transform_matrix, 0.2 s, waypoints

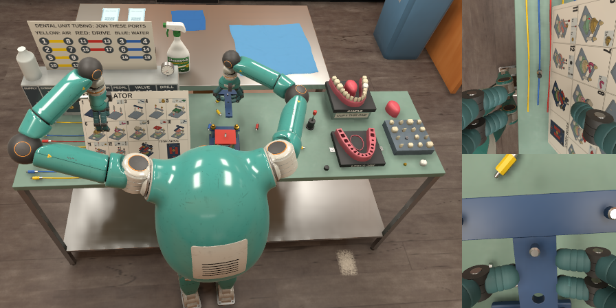R 526 -151 103, 0 0 -100, -12 -99 0, 25, tips 0 -23 129, 12 19 131, -12 19 131. L 287 334 310, 0 0 -100, 99 -13 0, 53, tips 0 36 145, 12 -34 147, -12 -35 147. Base. Camera -680 117 1387, 57 -15 -81, -17 -98 6
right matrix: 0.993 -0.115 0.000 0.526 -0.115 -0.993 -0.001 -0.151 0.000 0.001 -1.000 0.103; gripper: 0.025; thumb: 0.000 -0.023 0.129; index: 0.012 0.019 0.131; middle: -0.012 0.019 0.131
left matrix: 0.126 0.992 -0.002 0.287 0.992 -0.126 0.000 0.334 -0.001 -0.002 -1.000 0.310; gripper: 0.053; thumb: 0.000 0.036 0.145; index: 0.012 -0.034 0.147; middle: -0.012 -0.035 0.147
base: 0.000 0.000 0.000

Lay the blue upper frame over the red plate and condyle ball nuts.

right matrix: 0.993 -0.120 -0.001 0.520 -0.120 -0.993 0.000 -0.095 -0.001 0.000 -1.000 0.120; gripper: 0.010; thumb: 0.000 -0.016 0.126; index: 0.012 0.013 0.128; middle: -0.012 0.013 0.128
left matrix: 0.126 0.992 -0.001 0.287 0.992 -0.126 -0.001 0.334 -0.002 -0.001 -1.000 0.310; index: 0.012 -0.035 0.147
